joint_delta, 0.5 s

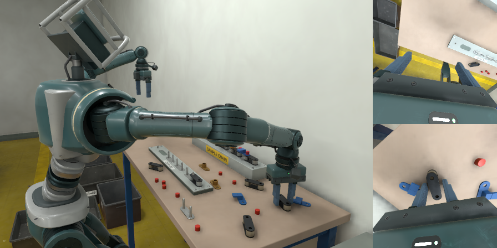R joints 98 56 -117 70 -79 72 -55, 523 -444 868, 0 0 -100, -91 42 0, 37. L joints 128 64 -104 96 109 -108 32, 421 365 1130, 0 0 -100, 0 -100 0, 110. Torso joints 372. Base. Camera -164 -906 1316, 54 80 -25, 83 -56 0

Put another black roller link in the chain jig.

R508503501505499508503463 L500501500500500500500500 B500500500
